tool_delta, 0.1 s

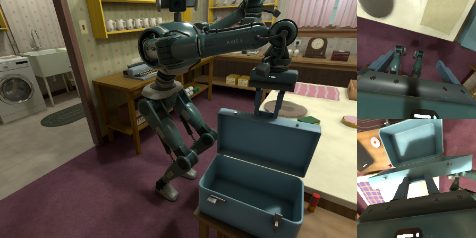R 244 254 510, -3 100 -5, -87 0 50, 40. L 298 135 884, 0 100 0, -56 0 -83, 110. Camera 501, -2 46 89, 100 4 0

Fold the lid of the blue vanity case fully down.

R549500507501510501496 L500500500
